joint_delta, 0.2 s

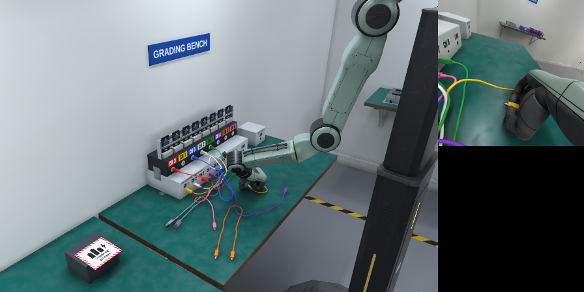R joints -30 6 65 -35 -95 152, 453 47 -4, 27 -13 -95, -37 -93 2, 1, tips 23 40 127, 26 67 130, 8 52 82, -13 49 73. Torso joints 837. Base. Camera -301 1133 860, 58 -68 -45, -75 -66 2

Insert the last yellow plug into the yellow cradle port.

R500502495501500500502t500499500i500501500m500500501r500500500 B500500500
